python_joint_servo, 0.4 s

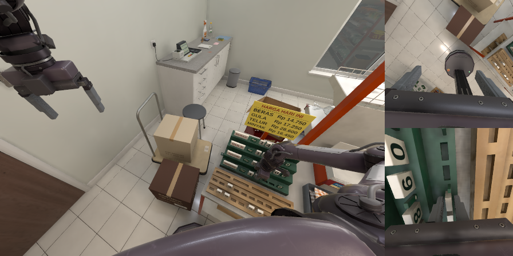R joints 46 75 -93 84 -43 -6 47, 334 -477 56, 0 0 -100, -76 65 0, 21. L joints 156 28 -139 94 -81 54 136, 475 227 596, 0 0 -100, 0 -100 0, 110. Torso joints 899. Base. Head -14 48. Camera 132 -21 829, 65 -16 -74, -24 -97 0
right.servo_j([0.794, 1.306, -1.621, 1.464, -0.749, -0.104, 0.826])
right.gripper.move(0.021)
left.servo_j([2.722, 0.481, -2.432, 1.648, -1.406, 0.935, 2.366])
left.gripper.move(0.110)
torso.move(0.899)
base.move(0.000, 0.000, 0.000)
head.move(-0.239, 0.836)

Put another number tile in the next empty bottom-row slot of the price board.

right.servo_j([0.805, 1.335, -1.610, 1.500, -0.771, -0.109, 0.830])
right.gripper.move(0.026)
left.servo_j([2.722, 0.482, -2.432, 1.649, -1.407, 0.934, 2.366])
